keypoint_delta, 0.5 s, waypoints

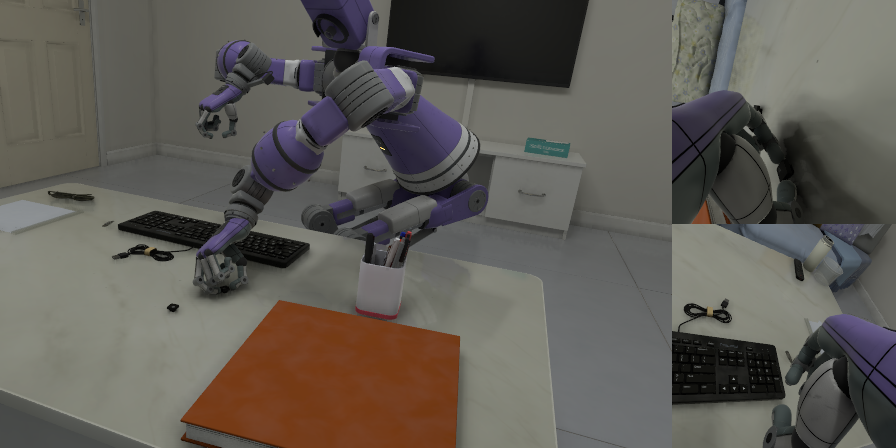R -281 228 1273, 0 100 0, -80 0 -60, 12, tips 17 28 106, 17 67 108, 6 43 74, -10 40 66. L -168 439 851, 34 85 -40, 76 0 65, 10, tips 17 -29 107, 18 -63 108, 6 -44 68, -10 -41 60. Camera 890, 3 32 95, 100 -8 0

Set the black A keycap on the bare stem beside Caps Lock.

R500500500504500503497500498t500500500i500499500m500500500r500500499 L536478458422536599415536593t500501500i499497500m500500506r500501505
